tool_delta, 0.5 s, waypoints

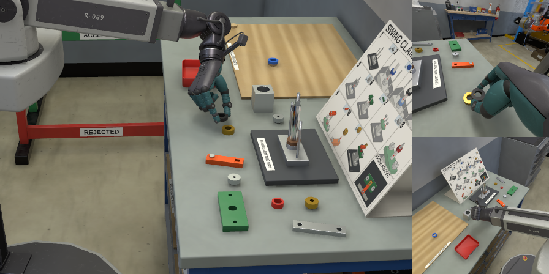R 57 760 1414, 40 85 -34, -64 -1 -77, 9, tips 15 25 122, 16 66 123, 7 33 70, -7 29 64, -17 31 57. Camera 1661, 1 50 86, 100 -3 0

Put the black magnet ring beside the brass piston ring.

R508499525501500500491t501512497i501490498m500500499r500501498l501500501
